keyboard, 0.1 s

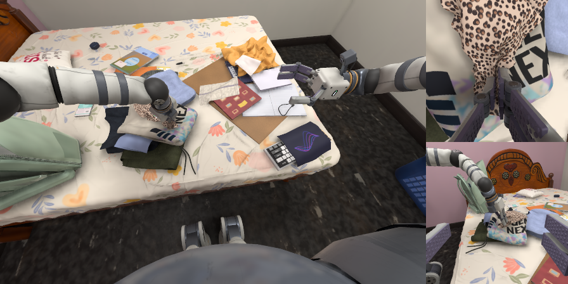R 206 288 337, -100 7 3, 4 10 99, 120. L -185 490 371, -14 94 32, 59 -18 79, 3. Camera 593, 0 89 46, 100 0 0

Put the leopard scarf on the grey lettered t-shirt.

L> r1 z40
